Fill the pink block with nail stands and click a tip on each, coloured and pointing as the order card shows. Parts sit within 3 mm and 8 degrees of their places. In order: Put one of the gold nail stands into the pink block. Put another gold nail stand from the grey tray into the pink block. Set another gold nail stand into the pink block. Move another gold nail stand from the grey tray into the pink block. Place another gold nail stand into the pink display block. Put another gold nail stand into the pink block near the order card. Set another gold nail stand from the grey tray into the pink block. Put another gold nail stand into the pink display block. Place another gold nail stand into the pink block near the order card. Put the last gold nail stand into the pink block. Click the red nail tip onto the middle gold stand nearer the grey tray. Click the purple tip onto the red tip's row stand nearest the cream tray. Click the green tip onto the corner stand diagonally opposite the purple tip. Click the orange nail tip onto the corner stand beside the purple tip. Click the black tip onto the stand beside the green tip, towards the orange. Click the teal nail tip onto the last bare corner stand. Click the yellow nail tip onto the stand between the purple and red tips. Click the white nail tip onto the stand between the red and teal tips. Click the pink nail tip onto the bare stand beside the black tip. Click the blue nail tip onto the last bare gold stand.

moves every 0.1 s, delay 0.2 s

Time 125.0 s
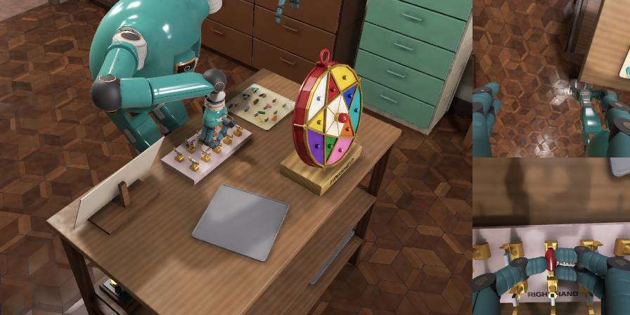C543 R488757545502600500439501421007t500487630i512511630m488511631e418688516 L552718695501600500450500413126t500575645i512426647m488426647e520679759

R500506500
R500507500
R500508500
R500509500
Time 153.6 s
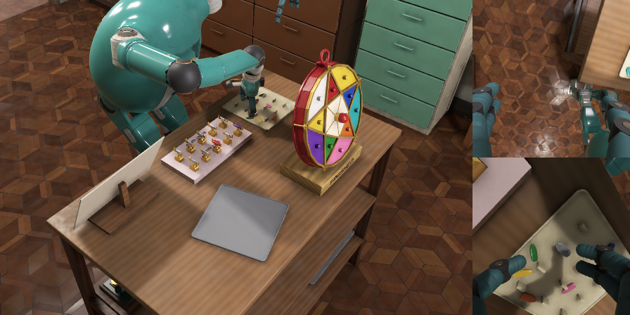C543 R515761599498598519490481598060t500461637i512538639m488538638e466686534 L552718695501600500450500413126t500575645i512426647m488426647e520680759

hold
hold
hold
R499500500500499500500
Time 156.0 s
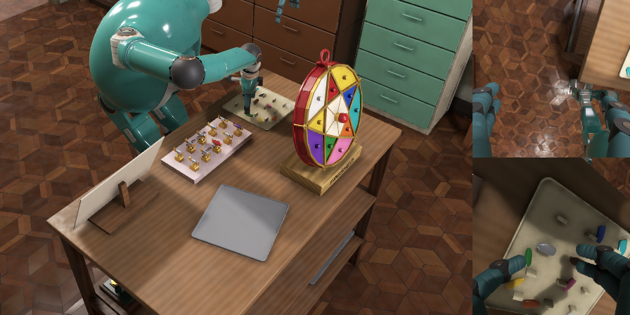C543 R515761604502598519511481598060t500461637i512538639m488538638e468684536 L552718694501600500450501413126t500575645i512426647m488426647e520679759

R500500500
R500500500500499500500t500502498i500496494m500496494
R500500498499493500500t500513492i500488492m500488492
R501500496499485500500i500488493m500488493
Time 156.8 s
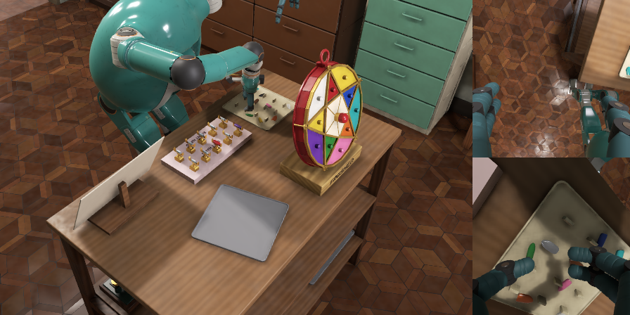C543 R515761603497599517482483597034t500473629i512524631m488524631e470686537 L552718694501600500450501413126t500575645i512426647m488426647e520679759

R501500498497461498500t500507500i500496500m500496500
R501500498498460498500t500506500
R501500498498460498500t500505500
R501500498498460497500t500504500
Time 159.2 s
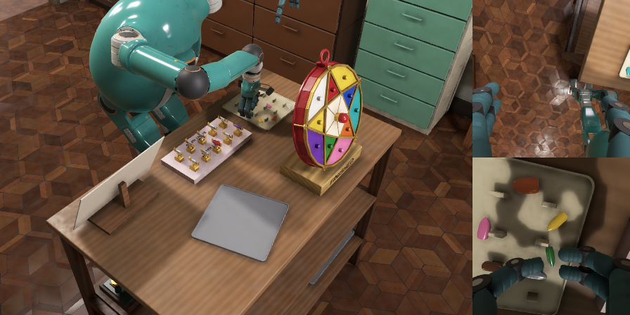C543 R516767597500600500459500409016t500483629i512516630m488516630e472694537 L552718694501600500450501413126t500575645i512426647m488426647e520679759

R500505500
R500503500
hold
hold
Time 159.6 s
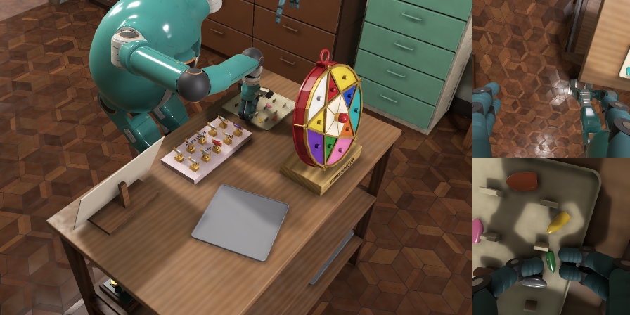C543 R516770597500600500459500409016t500483629i512516630m488516630e472696537 L552718695501600500450501413126t500575645i512426647m488426647e520679759

Rt500506500i500495500m500496500
hold
Rt500505500i500495500m500496500
Rt500503500i500495500m500496500
Rt500503500i500495500m500496500
Rt500498500i500500499m500498501
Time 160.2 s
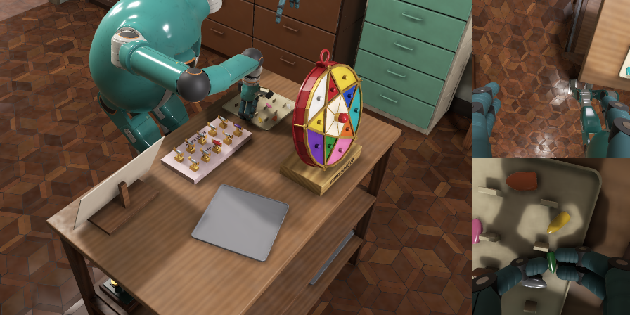C543 R516770597500600500459500409006t500489629i512511631m488512630e472696537 L552718694501600500450501413126t500575645i512426647m488426647e520679759

R500501500t500500498i500498498m500499499
Rt500502498i500497498
Rt500504499i500497499m500498499
R500501500t500504499
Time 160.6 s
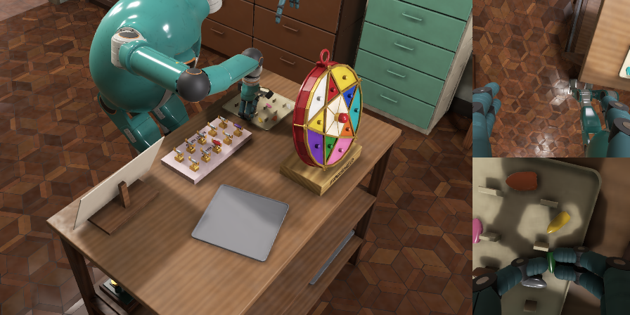C543 R516770597500600500459500409005t500488629i512510630m488510630e472696537 L552718694501600500450501413126t500575645i512426647m488426647e520679759

hold
Ri500496499
hold
hold
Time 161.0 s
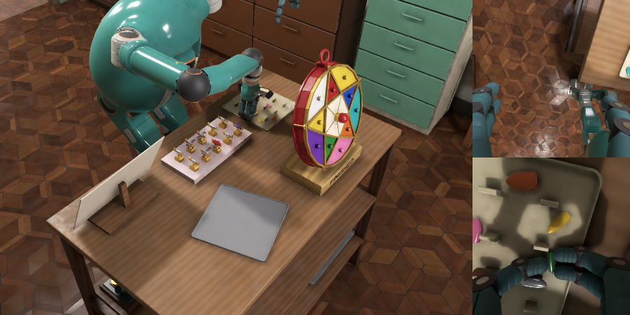C543 R516770597501600500459500409005t500488630i512510631m488510631e472696537 L552718695501600500450501413126t500575645i512426647m488426647e520679759

R500498500
R500496500
R500494500500503500500
R500492499500507500500
R499487498500513500500
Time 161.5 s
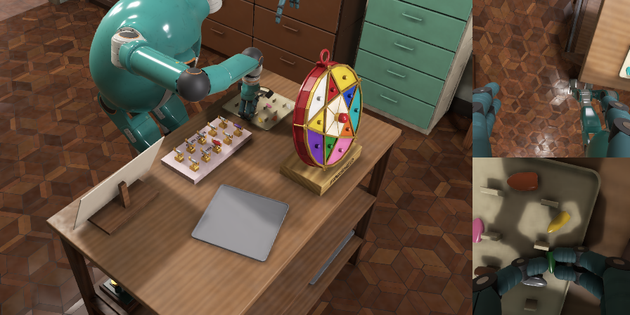C543 R516768597500600500457500410005t500488630i512510631m488510631e472695537 L552718694501600500450501413126t500575645i512426647m488426647e520679759

R497482497500520500500
R493479493500528500500
R489478487500534501500
R483479481500537501500e479484485
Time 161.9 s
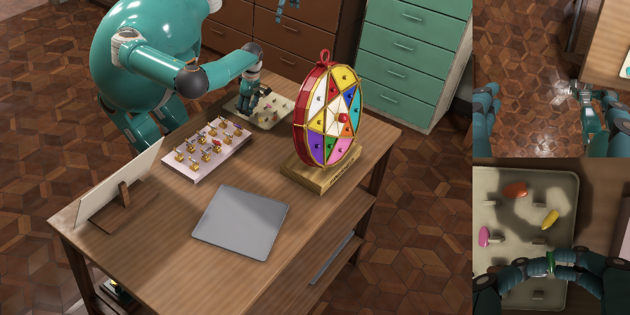C543 R515762596501600500438500422005t500488630i512510631m488510631e470691536 L552718694501600500450500413126t500575645i512426647m488426647e520679759

R480481477500538500500e472482483
R476483474500539500500
R473485471500539501500
R472485468500539500500
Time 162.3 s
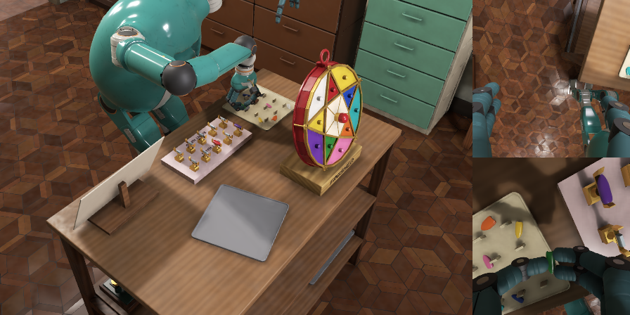C543 R507753587500600500406500467005t500488630i512510631m488510631e458684529 L552718695501600500450500413126t500575645i512426647m488426647e520679759

R470487466500539500500
R468488465500539501500
R468489464500538501500e448492488
R468491464500538500500e445494491
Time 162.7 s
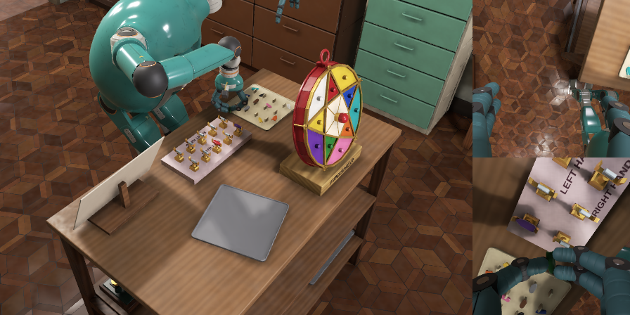C543 R494747573500600500403500526005t500488630i512510631m488510631e437681521 L552718694501600500450500413126t500575645i512426647m488426647e520679759

R467493464500538500500e445498495
R467495464500539501500e446501498
R469496465500539501500e449503501
R471497468500538500500i500496497m500499499
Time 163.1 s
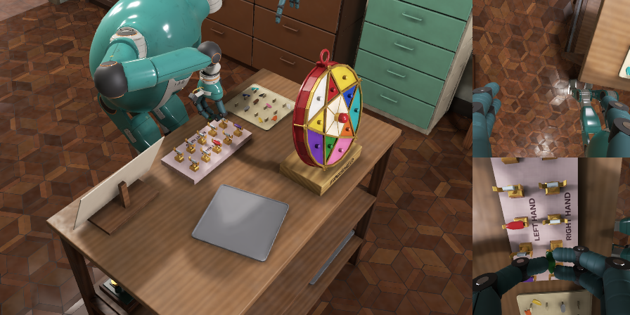C543 R479743557500600500434500575005t500488630i512510631m488510631e412679518 L552718695501600500450500413126t500575645i512426647m488426647e520679759

R473500470500538500500
R475503472500538500500
R478506474500538500500
R482510479500538501500
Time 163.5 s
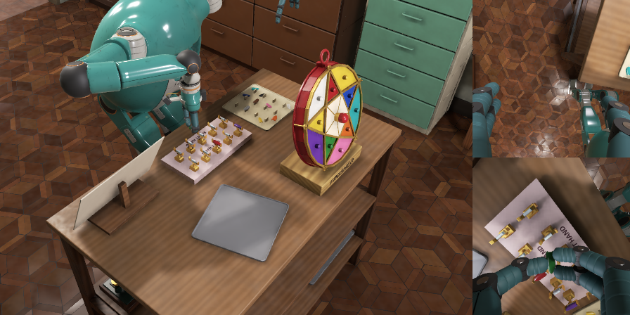C543 R465743542501600501495499600005t500488630i512510631m488510630e393681521 L552718694501600500450500413126t500575645i512426647m488426647e520679759

R486513484500536501500
R491516490499531500500
R496517495499526500500
R499515498500518500500
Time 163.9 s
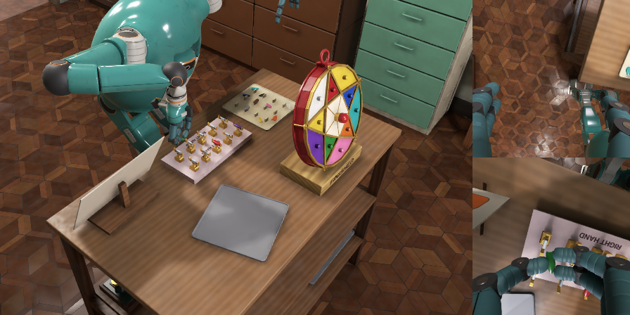C543 R459748535500600500546500589005t500488630i512510631m488510630e385682524 L552718694501600500450500413126t500575645i512426647m488426647e520679759

R500511500500510500500
R500505500500505500500
R500501500
hold
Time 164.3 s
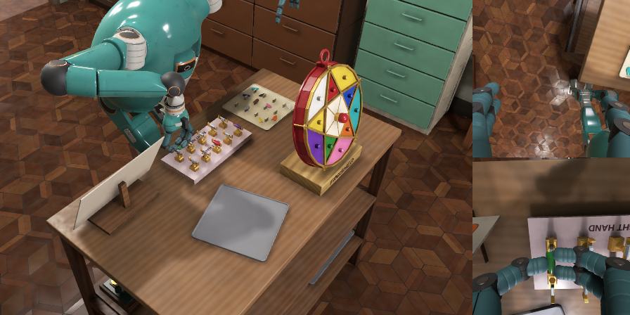C543 R458753534500600500562500578005t500488630i512510631m488510630e385682524 L552718694501600500450501413126t500575645i512426647m488426647e520679759

Rt500504497m500500501
hold
R500502501
R500505502
